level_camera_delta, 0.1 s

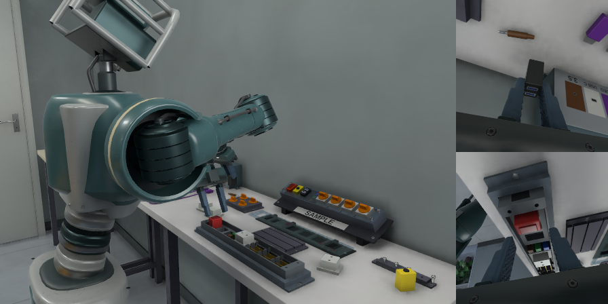R -40 362 1000, 27 88 -39, 82 0 57, 47. L 8 361 1416, 35 88 33, -70 1 71, 21. Base. Camera 1288, 0 18 98, 100 1 0

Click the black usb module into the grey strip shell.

R524484481503509502500 L498459471500501500479
